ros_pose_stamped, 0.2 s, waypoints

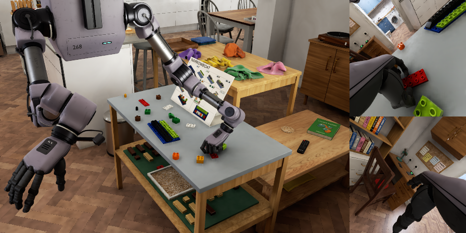R 662 -347 341, 5 -29 -96, 52 -81 27, 96, tips 15 -12 123, 26 105 124, 5 106 125, -16 106 122, -40 102 103. L 337 441 -3, 0 0 -100, 14 99 0, 16, tips 16 -24 108, 23 -66 109, 5 -44 70, -11 -40 62, -27 -38 56. Base. Camera 1334 -400 869, -75 47 -46, 53 85 1
right_pose: {position: {x: 0.6625, y: -0.3473, z: 0.3411}, orientation: {x: 0.951, y: 0.270, z: -0.013, w: 0.146}}
right_gripper: {position: 0.0960}
right_thumb: {thumb_x: 0.0150, thumb_y: -0.0121, thumb_z: 0.1231}
right_index: {index_x: 0.0259, index_y: 0.1054, index_z: 0.1244}
right_middle: {middle_x: 0.0050, middle_y: 0.1063, middle_z: 0.1253}
right_ring: {ring_x: -0.0161, ring_y: 0.1062, ring_z: 0.1217}
right_little: {little_x: -0.0397, little_y: 0.1020, little_z: 0.1032}
left_pose: {position: {x: 0.3371, y: 0.4413, z: -0.0026}, orientation: {x: 0.072, y: 0.997, z: 0.000, w: 0.002}}
left_gripper: {position: 0.0156}
left_thumb: {thumb_x: 0.0157, thumb_y: -0.0243, thumb_z: 0.1081}
left_index: {index_x: 0.0226, index_y: -0.0660, index_z: 0.1092}
left_middle: {middle_x: 0.0050, middle_y: -0.0438, middle_z: 0.0699}
left_ring: {ring_x: -0.0114, ring_y: -0.0405, ring_z: 0.0619}
left_little: {little_x: -0.0271, little_y: -0.0378, little_z: 0.0559}
base: {forward: 0.0000, left: 0.0000, turn_left: 0.000}

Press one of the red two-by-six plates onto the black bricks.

right_thumb: {thumb_x: 0.0150, thumb_y: -0.0120, thumb_z: 0.1231}
left_pose: {position: {x: 0.3370, y: 0.4413, z: -0.0033}, orientation: {x: 0.072, y: 0.997, z: 0.000, w: 0.002}}
left_gripper: {position: 0.0007}
left_thumb: {thumb_x: 0.0165, thumb_y: -0.0275, thumb_z: 0.1077}
left_index: {index_x: 0.0227, index_y: -0.0624, index_z: 0.1078}
left_middle: {middle_x: 0.0050, middle_y: -0.0438, middle_z: 0.0669}
left_ring: {ring_x: -0.0114, ring_y: -0.0405, ring_z: 0.0589}
left_little: {little_x: -0.0271, little_y: -0.0378, little_z: 0.0547}
